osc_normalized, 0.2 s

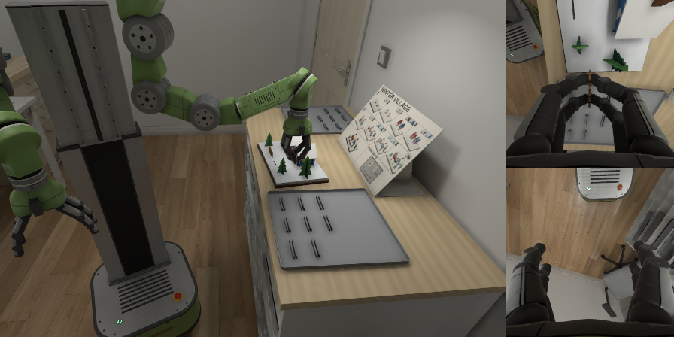R 367 -125 1006, 0 0 -100, 0 100 0, 126, tips 18 -74 147, 18 74 147, -18 74 147, -18 -74 147. L 293 582 987, 1 2 -100, 31 95 2, 0, tips 19 6 145, 18 -7 146, -18 -6 146, -18 6 146. Base. Camera 982 42 1524, -72 40 -57, 46 89 3

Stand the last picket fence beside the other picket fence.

[0.000, 0.000, 0.000, 0.000, 0.000, 0.000, -1.00, 0.000, 0.000, 0.000, 0.000, 0.000, 0.000, 0.000, 0.000, 0.000, 0.000, 0.000, 0.000, -0.279, 0.009, 0.035, -0.002, -0.003, 0.028, 1.00, 0.000, 0.000, 0.000, 0.000, 0.000, 0.000, 0.000, 0.000, 0.000, 0.000, 0.000, 0.000, 0.000, 0.000, 0.000]
